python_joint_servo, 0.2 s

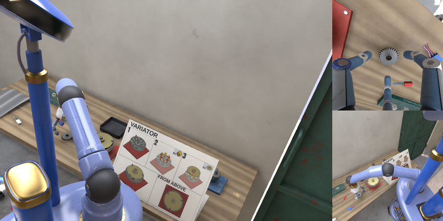R joints -85 59 -12 64 12 58 -42, 174 586 49, 0 0 -100, -41 91 -1, 81, tips 0 -48 146, 43 24 146, -42 24 147. Torso joints 588. Base. Camera -274 -616 1130, 54 60 -59, 79 -59 12
arm.servo_j([-1.492, 1.028, -0.216, 1.125, 0.213, 1.013, -0.731])
arm.gripper.move(0.081)
arm.move_thumb(0.000, -0.048, 0.146)
arm.move_index(0.043, 0.024, 0.146)
arm.move_middle(-0.042, 0.024, 0.147)
torso.move(0.588)
base.move(0.000, 0.000, 0.000)

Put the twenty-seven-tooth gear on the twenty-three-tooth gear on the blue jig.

arm.servo_j([-1.495, 1.052, -0.216, 1.118, 0.219, 0.997, -0.703])
arm.gripper.move(0.073)
arm.move_thumb(0.000, -0.043, 0.146)
arm.move_index(0.038, 0.022, 0.146)
arm.move_middle(-0.038, 0.021, 0.147)
